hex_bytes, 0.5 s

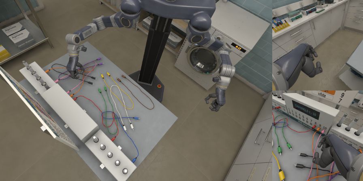R -288 907 580, 36 91 -20, -50 1 -87, 10, tips 18 30 106, 17 65 108, 6 44 74, -10 40 66, -21 39 59. L 537 851 369, -39 91 -16, -38 0 92, 9, tips 17 -30 106, 18 -65 108, 7 -43 74, -10 -40 66, -21 -39 60. Base. Camera 982, 9 88 47, 100 -10 0

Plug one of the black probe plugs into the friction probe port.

8D979D8C38D58125EDE51800800800800800800800800800800800800800800800800800800800800800E6C800800800800800800800800800800800800800800800800800800
